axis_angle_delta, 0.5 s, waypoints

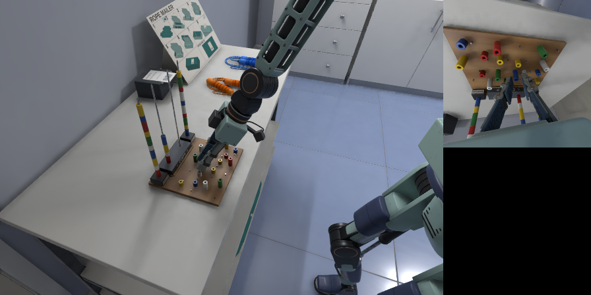R 598 -138 830, 49 9 -87, -15 99 1, 23. Camera 482 362 1379, 9 -71 -70, -99 -11 -1

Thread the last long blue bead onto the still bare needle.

position: 0.0 0.0 -0.1; rotation: -0.74 -0.61 -0.28 0.1; gripper: 1.0
